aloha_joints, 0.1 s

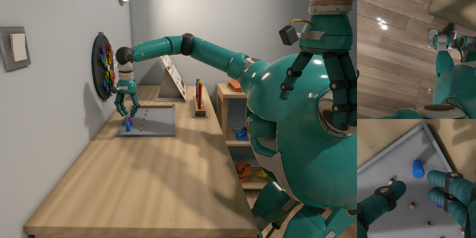R joints -50 133 76 84 -73 82 -111, 535 -384 91, 1 -4 -100, 72 -69 4, 23, tips 0 -20 146, 12 20 147, -12 20 146. L joints 169 106 -82 131 -35 115 -17, 243 285 310, 0 0 -100, 0 -100 0, 126, tips 0 75 145, 12 -74 147, -12 -74 147. Torso joints 363. Base. Camera 580 645 441, -23 -91 -35, -97 25 0
[2.953, 1.843, -1.428, 2.284, -0.607, 2.015, -0.302, 1.00, 0.000, 0.075, 0.145, 0.012, -0.074, 0.147, -0.012, -0.074, 0.147, -0.866, 2.317, 1.329, 1.460, -1.272, 1.435, -1.929, 0.18, 0.000, -0.020, 0.146, 0.012, 0.020, 0.147, -0.012, 0.020, 0.146, 0.363, 0.000, 0.000, 0.000]

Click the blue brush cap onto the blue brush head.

[2.953, 1.843, -1.428, 2.284, -0.606, 2.014, -0.302, 1.00, 0.000, 0.075, 0.145, 0.012, -0.074, 0.147, -0.012, -0.074, 0.147, -0.890, 2.325, 1.314, 1.467, -1.280, 1.382, -1.931, 0.18, 0.000, -0.021, 0.146, 0.012, 0.020, 0.147, -0.012, 0.020, 0.147, 0.363, 0.000, 0.000, 0.000]
